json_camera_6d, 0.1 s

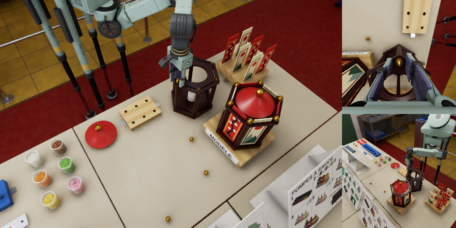R 29 -137 914, -2 55 84, -59 -68 44, 33. Base. Camera 902, 2 -55 -84
{"arm": {"position": [0.029, -0.137, 0.914], "rotation": [-0.811, 0.483, -0.332, -0.585, -0.684, 0.436], "gripper": 0.033}, "base": [0.000, 0.000, 0.000]}

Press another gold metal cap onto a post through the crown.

{"arm": {"position": [0.029, -0.137, 0.915], "rotation": [-0.811, 0.483, -0.331, -0.586, -0.684, 0.436], "gripper": 0.034}, "base": [0.000, 0.000, 0.000]}
